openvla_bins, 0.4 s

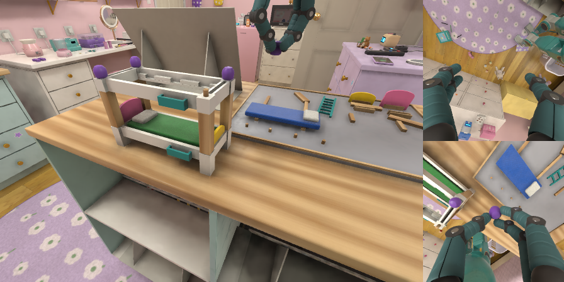R 113 -170 318, 4 81 59, 93 -24 27, 8, tips 0 -12 145, 12 19 147, -12 7 144. L -409 101 -213, 0 82 58, 100 4 -6, 112, tips 0 66 145, 12 -64 147, -12 -64 147. Base. Head -46 35. Camera 1057, 0 -82 -57

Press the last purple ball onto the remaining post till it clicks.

69 160 83 130 129 125 0 128 128 128 128 128 128 128 128 128 128 128 128 128 128 128 228 128 128 128 128 128 128 128 128 128 128 128 128 128 128
